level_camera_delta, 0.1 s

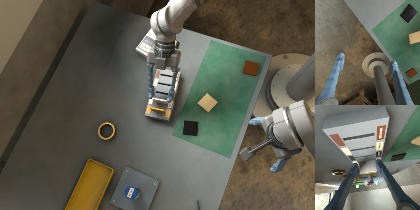R -112 907 302, -17 72 -67, 97 0 -24, 48. L 194 807 112, 0 100 0, -32 0 95, 124. Camera 962, -13 95 28, 99 14 0

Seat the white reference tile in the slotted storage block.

R500505500500500500514 L500500500
